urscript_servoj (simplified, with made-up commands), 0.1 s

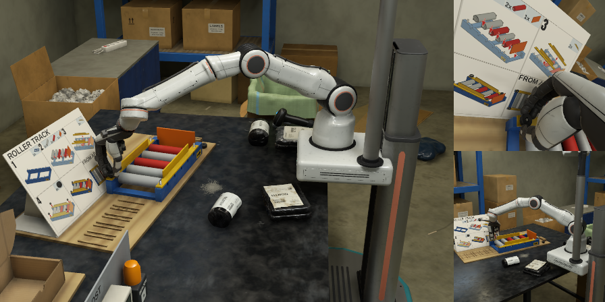R joints -24 58 56 -57 62 64, 835 230 93, 0 1 -100, 81 -59 -1, 19, tips 17 45 176, 34 84 178, 9 87 178, -14 60 80, -31 59 72. Torso joints 521. Base. Camera 206 1901 977, 12 -90 -42, -99 -13 0
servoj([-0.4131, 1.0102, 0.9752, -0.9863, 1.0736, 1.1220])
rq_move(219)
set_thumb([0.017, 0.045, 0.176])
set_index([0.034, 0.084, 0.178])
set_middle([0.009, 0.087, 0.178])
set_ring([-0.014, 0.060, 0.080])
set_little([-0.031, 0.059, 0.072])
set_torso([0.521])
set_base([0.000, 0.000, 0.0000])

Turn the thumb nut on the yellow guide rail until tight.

servoj([-0.4322, 1.0991, 0.8129, -1.0470, 1.2957, 1.1509])
rq_move(248)
set_thumb([0.027, 0.073, 0.166])
set_index([0.031, 0.071, 0.173])
set_middle([0.008, 0.072, 0.172])
set_ring([-0.014, 0.061, 0.079])
set_little([-0.030, 0.059, 0.073])
set_base([0.000, 0.000, -0.0002])
